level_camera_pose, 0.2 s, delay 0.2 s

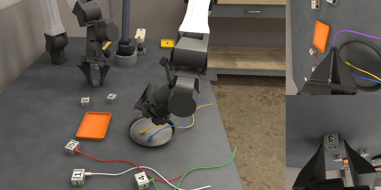R -181 448 733, -7 87 -49, 100 3 -9, 47. L -15 392 513, -70 70 16, 70 71 0, 5. Camera 464, 0 57 82, 100 1 0
R455612433493587451600503491047 L496598378430570516570571500005

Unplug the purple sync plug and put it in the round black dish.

R455612433493587451599503490047 L500602372434574514575566502000
